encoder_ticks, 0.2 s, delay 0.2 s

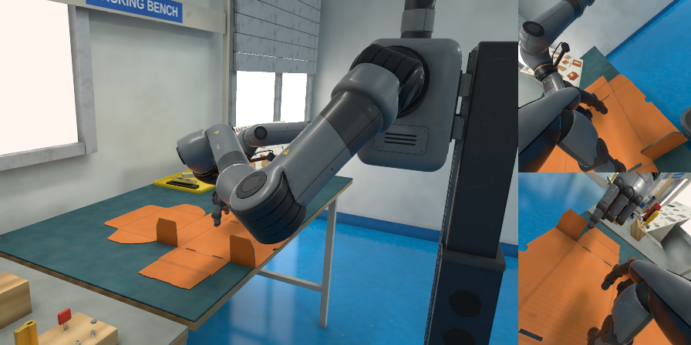R joints 34 48 -49 102 79 -57 -38, 526 -94 895, 0 0 -100, 15 99 0, 40, tips 17 8 119, 27 85 120, 6 44 75, -13 40 67. L joints 22 47 -36 118 78 -69 -41, 451 74 940, -1 -6 -100, 1 100 -6, 53, tips 17 1 123, 28 -94 125, 6 -44 75, -13 -40 67. Torso joints 749. Base. Camera -16 931 1299, 39 -89 -24, -91 -41 4
2439,2599,1489,3207,2951,1401,1610,40,17,8,119,27,85,120,6,44,75,-13,40,67,2298,2580,1635,3390,2933,1263,1583,53,17,1,123,28,-94,125,6,-44,75,-13,-40,67,749,0,0,2048

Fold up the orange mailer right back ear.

2447,2596,1548,3039,3023,1423,1529,28,17,15,108,27,77,109,6,44,74,-13,40,66,2388,2503,1574,3287,2887,1251,1604,65,17,11,123,28,-103,124,6,-44,74,-13,-40,66,749,0,0,2048
